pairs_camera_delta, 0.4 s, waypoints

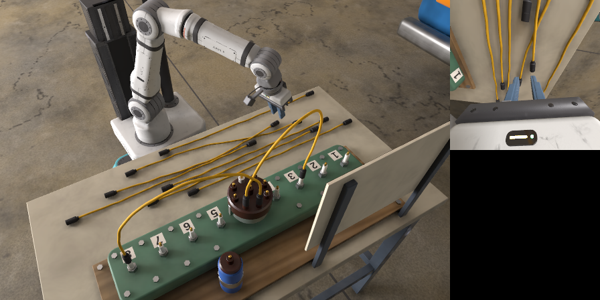R 175 -125 1135, 28 52 81, -66 -51 55, 24. Base. Camera 867, -3 -65 -76

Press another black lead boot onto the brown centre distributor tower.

position x=-4 y=+10 z=+46 rotation rx=+10.0 ry=+6.9 rz=-2.1 | base forward=+0 left=+0 turn_left=+0.0
